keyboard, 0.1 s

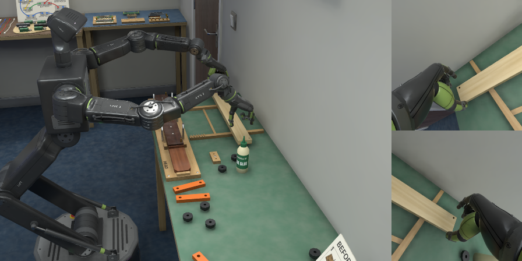R 188 819 1541, 1 100 0, 98 -1 20, 47, tips 15 4 125, 15 89 126, 6 43 75, -10 40 66, -21 39 59. L 110 819 1950, 2 100 0, -98 2 -18, 47, tips 15 -4 124, 15 -89 126, 6 -43 75, -10 -40 66, -21 -39 59. Base. Camera 916, 0 48 87, 100 0 0

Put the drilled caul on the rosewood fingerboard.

R> f7 L> f7
